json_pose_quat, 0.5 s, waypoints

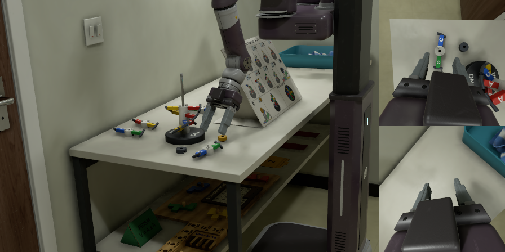R 275 -558 1005, 46 -37 -80, -63 -78 0, 60. L 159 477 871, 15 59 -80, 97 -24 0, 60. Base. Camera -517 1851 1350, 46 -84 -29, -88 -47 -6
{"right": {"position": [0.275, -0.558, 1.005], "rotation": [0.105, 0.896, -0.316, 0.295], "gripper": 0.060}, "left": {"position": [0.159, 0.477, 0.871], "rotation": [0.195, -0.744, -0.587, -0.252], "gripper": 0.060}, "base": [0.000, 0.000, 0.000]}

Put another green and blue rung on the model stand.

{"left": {"position": [0.162, 0.510, 0.820], "rotation": [0.206, -0.732, -0.601, -0.245]}}
